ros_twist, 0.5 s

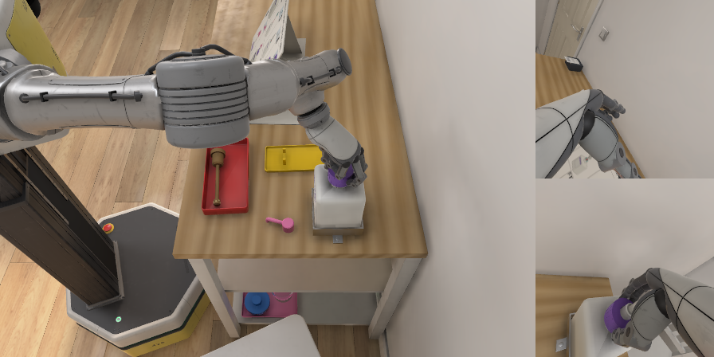R 652 -344 188, 0 1 -100, 49 -87 -1, 45, tips 14 20 134, 27 81 135, 7 82 135, -11 45 62. L 609 174 449, 51 -79 -34, -78 -59 19, 104, tips 9 10 133, 25 -112 135, 7 -113 135, -11 -113 131. Base. Camera 380 -828 927, 13 57 -81, 95 -32 -8

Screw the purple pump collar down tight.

right_twist: {linear: {x: -0.001, y: 0.000, z: -0.001}, angular: {x: 0.00, y: 0.01, z: -1.95}}
right_gripper: {position: 0.030}
right_thumb: {thumb_x: 0.002, thumb_y: 0.002, thumb_z: 0.000}
right_index: {index_x: 0.000, index_y: 0.000, index_z: 0.000}
right_middle: {middle_x: 0.000, middle_y: 0.000, middle_z: 0.000}
right_ring: {ring_x: 0.000, ring_y: 0.003, ring_z: -0.002}
left_twist: {linear: {x: 0.000, y: 0.001, z: 0.000}, angular: {x: 0.00, y: 0.00, z: 0.00}}
left_gripper: {position: 0.104}
left_thumb: {thumb_x: 0.000, thumb_y: 0.000, thumb_z: 0.000}
left_index: {index_x: 0.000, index_y: 0.000, index_z: 0.000}
left_middle: {middle_x: 0.000, middle_y: 0.000, middle_z: 0.000}
left_ring: {ring_x: 0.000, ring_y: 0.000, ring_z: 0.000}
cmd_vel: {linear: {x: 0.000, y: 0.000}, angular: {z: 0.000}}
